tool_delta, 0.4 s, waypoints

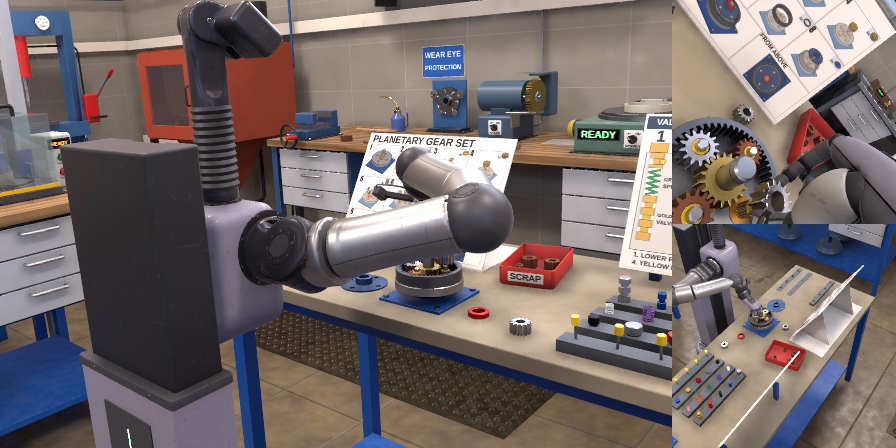R 180 370 1209, -1 100 -1, 67 1 74, 16, tips 13 19 105, 12 57 105, 6 38 53, -8 36 47. Base. Camera 1268, -2 24 97, 100 6 0

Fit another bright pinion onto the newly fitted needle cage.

R500500514500498498486t501515497i502485496r500499501 B501500500
